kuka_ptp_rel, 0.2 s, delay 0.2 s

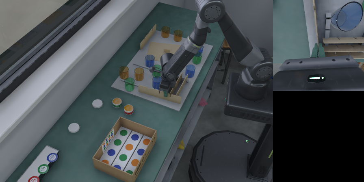R joints -20 49 102 0 29 26, 481 82 874, 0 0 -100, -11 -99 0, 2. Torso joints 535. Base. Camera 310 1194 2066, 20 -66 -72, -96 -28 -1

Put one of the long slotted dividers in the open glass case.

PTP_REL {A1 0.03, A2 -2.67, A3 0.07, A4 0.00, A5 2.59, A6 -0.03}
GRIP(0.1)
